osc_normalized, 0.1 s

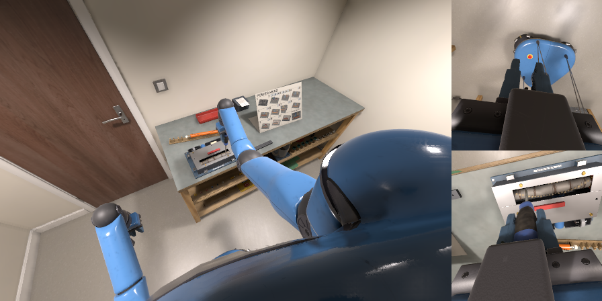R 665 -323 1062, 0 0 -100, -1 100 0, 30. L 411 231 1003, 1 0 -100, 0 -100 0, 22. Base. Head -27 52. Camera 98 -34 1763, 55 -28 -79, -45 -89 0

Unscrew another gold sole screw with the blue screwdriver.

[0.000, 0.000, 0.000, 0.000, 0.000, 0.000, 1.00, 0.000, 0.000, 0.000, 0.000, 0.000, 0.000, 0.54, 0.000, 0.000, 0.000, 0.000, 0.000]
